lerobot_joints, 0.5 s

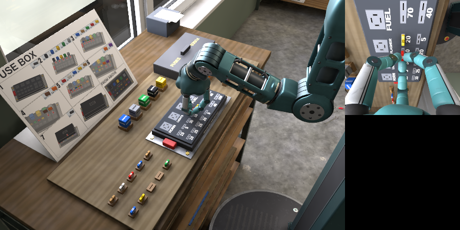R joints -2 -7 118 -25 -80 -141, 383 -37 72, 0 0 -100, -77 64 0, 3, tips 0 -10 152, 9 5 152, -8 5 151. Torso joints 750. Base. Camera 192 638 756, 25 -66 -71, -94 -35 -1
{"j1.pos": -1.7, "j2.pos": -7.2, "j3.pos": 118.4, "j4.pos": -25.5, "j5.pos": -80.0, "j6.pos": -141.3, "grip.pos": 2, "thumb_x.pos": 0.0, "thumb_y.pos": -10.1, "thumb_z.pos": 152.0, "index_x.pos": 8.9, "index_y.pos": 5.1, "index_z.pos": 151.7, "middle_x.pos": -8.2, "middle_y.pos": 4.7, "middle_z.pos": 151.0, "t1.pos": 750.3, "forward.pos": 0.0, "left.pos": 0.0, "turn_left.pos": 0.0}

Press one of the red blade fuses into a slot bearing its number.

{"j1.pos": -1.9, "j2.pos": -8.1, "j3.pos": 115.8, "j4.pos": -26.8, "j5.pos": -77.0, "j6.pos": -138.4, "grip.pos": 0, "thumb_x.pos": 0.0, "thumb_y.pos": 1.4, "thumb_z.pos": 146.1, "index_x.pos": -4.6, "index_y.pos": -4.6, "index_z.pos": 142.7, "middle_x.pos": 2.2, "middle_y.pos": -1.0, "middle_z.pos": 145.1, "t1.pos": 750.1, "forward.pos": -0.2, "left.pos": 0.0, "turn_left.pos": 0.0}
